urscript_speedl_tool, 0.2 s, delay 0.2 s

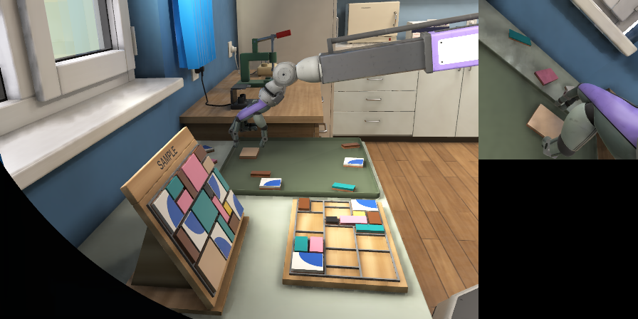R 13 382 1227, 0 100 0, -99 0 16, 61, tips 15 9 122, 24 85 123, 6 85 122, -8 31 78, -18 32 70. Base. Camera 1205, -1 33 94, 100 4 0

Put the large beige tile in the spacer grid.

speedl(in_tool([0.005, 0.001, 0.040, 0.00, 0.00, 0.00]), a=5)
rq_move(88)
set_thumb([0.000, 0.000, 0.000])
set_index([0.000, 0.000, 0.000])
set_middle([0.000, 0.000, 0.000])
set_ring([0.000, 0.000, 0.000])
set_little([0.000, 0.000, 0.000])
set_base([0.000, 0.000, 0.00])
